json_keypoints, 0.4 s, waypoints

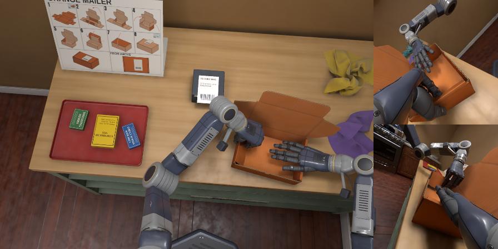R 543 -106 875, -15 33 -93, 6 94 32, 28, tips 56 104 74, 27 143 97, 5 150 106, -18 144 97, -40 123 84. L 555 72 913, 1 -3 -100, -6 100 -3, 25, tips 15 -7 124, 20 -43 123, 4 -50 125, -13 -50 122, -27 -49 110. Base. Camera 191 168 1941, 32 12 -94, 37 -93 1
{"right": {"points": [560.6, -145.7, 987.5, 541.2, -129.1, 867.8, 544.1, -83.8, 883.2], "thumb": [56.0, 103.8, 74.0], "index": [26.8, 143.4, 97.0], "middle": [4.6, 150.1, 106.3], "ring": [-17.9, 144.5, 97.2], "little": [-39.8, 123.4, 83.7]}, "left": {"points": [554.0, 75.0, 1032.6, 553.2, 94.2, 912.1, 555.9, 49.4, 913.3], "thumb": [14.5, -6.7, 124.5], "index": [20.4, -43.3, 123.0], "middle": [4.4, -49.9, 125.2], "ring": [-12.6, -49.9, 121.5], "little": [-27.1, -49.2, 109.6]}, "base": [0.0, 0.0, 0.000]}

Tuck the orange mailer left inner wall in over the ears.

{"right": {"points": [559.8, -146.1, 977.8, 539.7, -129.7, 858.2, 542.5, -84.1, 873.7], "thumb": [54.1, 104.1, 73.9], "index": [27.0, 143.5, 97.1], "middle": [4.7, 152.9, 101.6], "ring": [-17.9, 144.5, 97.6], "little": [-39.9, 123.0, 84.3]}, "left": {"points": [552.3, 82.2, 1018.9, 552.5, 90.1, 898.3, 552.8, 62.5, 899.7], "thumb": [15.3, -17.2, 124.5], "index": [21.0, -46.3, 124.0], "middle": [4.4, -50.0, 125.3], "ring": [-11.9, -49.1, 120.8], "little": [-27.2, -49.9, 109.6]}, "base": [-0.2, 0.1, 0.000]}
